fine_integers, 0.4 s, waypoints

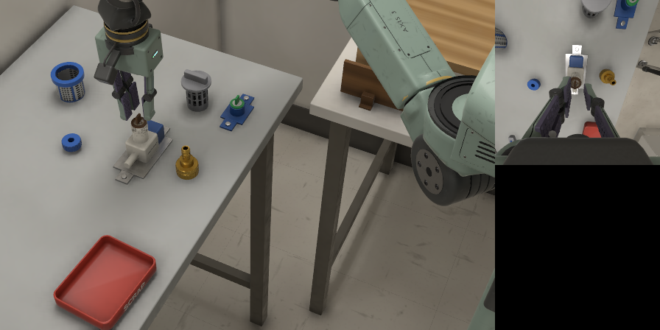R 714 129 965, -1 0 -100, -99 -15 1, 22. Camera 107 800 1820, 34 -57 -75, -86 -52 0
71405,12879,96527,23786,-20456,-89,2215

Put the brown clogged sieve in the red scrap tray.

71939,12952,94754,23559,-20803,83,2215
